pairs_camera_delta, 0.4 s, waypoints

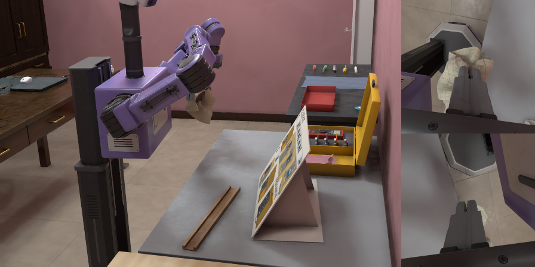R -36 -131 1913, -12 92 36, -94 -22 26, 2. L 22 -195 2096, -11 93 36, 96 20 -22, 3. Base. Camera 756, -4 -95 -32

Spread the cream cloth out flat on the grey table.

R: position x=-2 y=-4 z=+3 rotation rx=+0.5 ry=-2.6 rz=-0.2 grip=-2 | L: position x=-5 y=-5 z=+7 rotation rx=+0.3 ry=-0.6 rz=+0.8 grip=+3 | base forward=+0 left=+0 turn_left=+0.0
